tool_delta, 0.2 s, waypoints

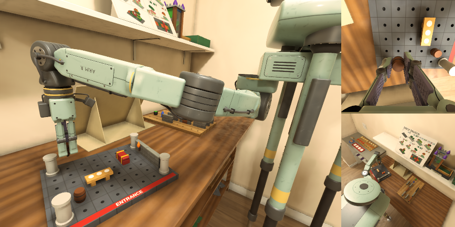R -289 239 413, 0 100 0, 66 0 -75, 24. Base. Camera 355, 2 28 96, 100 -6 0

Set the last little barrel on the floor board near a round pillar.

R500500512500500500476 B500500500
